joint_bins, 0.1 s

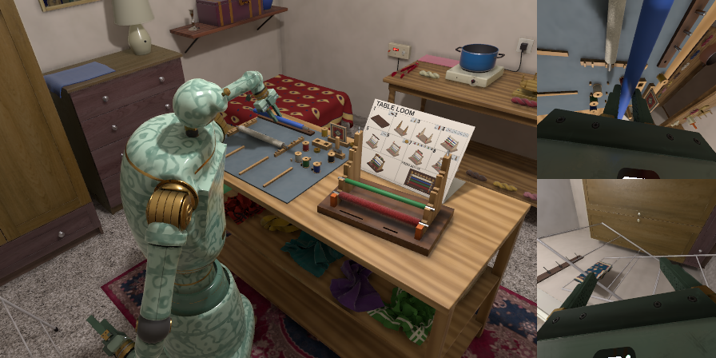R joints 4 35 -111 50 -79 104 -146, -229 -271 667, -80 45 40, -14 51 -85, 110. L joints 129 127 -95 106 117 -100 -31, 291 651 949, 46 6 -88, 56 75 35, 21. Torso joints 229. Base. Camera 496 -1043 1767, -13 82 -56, 99 11 -7

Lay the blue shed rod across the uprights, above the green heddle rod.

128 128 128 128 128 128 128 255 122 126 133 142 130 129 145 0 128 128 128 128
